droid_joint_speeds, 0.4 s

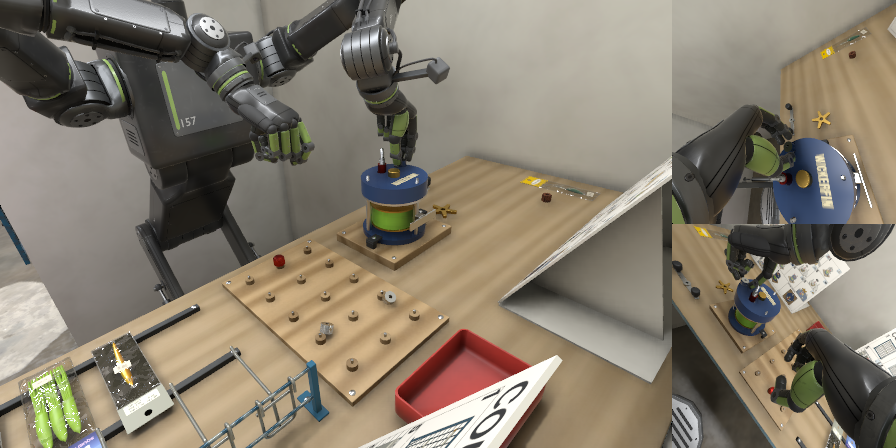R joints 125 27 -109 128 -104 61 -97, 384 -7 174, -1 0 -100, 91 42 0, 13, tips 18 27 106, 18 67 108, 6 43 74, -10 40 66, -22 39 60. L joints 120 20 -125 89 110 -106 165, 465 202 148, 0 1 -100, 34 -94 -1, 19, tips 15 -30 124, 24 -64 126, 7 -64 125, -10 -40 66, -22 -39 59. Torso joints 357. Base. Camera 919 -343 408, -67 55 -49, 66 75 -7

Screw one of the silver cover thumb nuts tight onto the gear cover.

[0.00, 0.00, 0.00, 0.00, 0.00, 0.00, 0.00, 0.86, 0.000, 0.000, 0.000, 0.000, 0.000, 0.000, 0.000, 0.000, 0.000, 0.000, 0.000, 0.000, 0.000, 0.000, 0.000, 0.05, 0.07, 0.03, 0.25, -0.26, 0.10, -0.32, 0.90, 0.000, -0.011, 0.001, 0.000, 0.013, 0.000, 0.000, 0.013, 0.000, 0.000, 0.000, 0.000, 0.000, 0.000, 0.000, 0.000, 0.000, 0.000, 0.000]
